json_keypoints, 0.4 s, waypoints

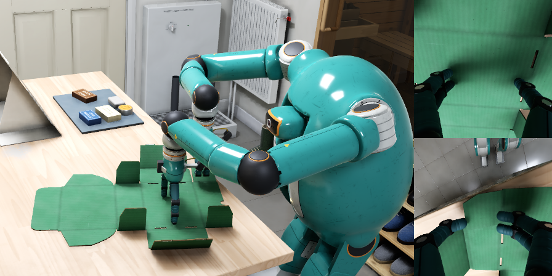R 349 -103 24, 0 -6 -100, 8 100 -6, 47, tips 0 -35 133, 12 30 131, -12 29 131. L 463 62 18, 0 -2 -100, 6 100 -2, 109, tips 0 65 144, 12 -61 147, -12 -60 147. Base. Camera 761 1395 900, -25 -86 -44, -97 24 7
{"right": {"points": [349.2, -95.7, 143.4, 346.4, -136.1, 25.6, 351.4, -69.0, 21.7], "thumb": [0.0, -35.0, 133.2], "index": [11.5, 29.5, 130.9], "middle": [-11.5, 29.4, 130.9]}, "left": {"points": [462.9, 63.6, 137.7, 467.3, 125.9, 16.7, 459.3, -2.3, 18.7], "thumb": [0.0, 65.0, 144.4], "index": [11.5, -61.1, 146.7], "middle": [-11.5, -60.2, 146.7]}, "base": [0.0, 0.0, 0.000]}

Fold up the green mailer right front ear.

{"right": {"points": [350.1, -91.8, 143.0, 347.5, -124.9, 24.5, 351.5, -70.2, 21.8], "thumb": [0.0, -22.1, 125.2], "index": [11.5, 29.8, 131.0], "middle": [-11.5, 29.7, 131.0]}, "left": {"points": [462.3, 62.0, 126.6, 464.9, 118.3, 6.5, 458.8, 5.0, 6.8], "thumb": [0.0, 60.2, 146.2], "index": [11.5, -60.8, 147.1], "middle": [-11.5, -60.0, 147.2]}}
